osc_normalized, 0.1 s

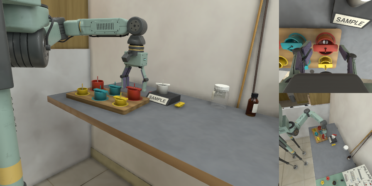R 623 -89 71, 0 0 -100, 4 -100 0, 83. Base. Camera -43 -545 273, 81 52 -27, 55 -83 6

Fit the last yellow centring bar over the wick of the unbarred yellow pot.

[0.000, 0.000, 0.000, 0.000, 0.000, 0.000, -0.38, 0.000, 0.000, 0.000]
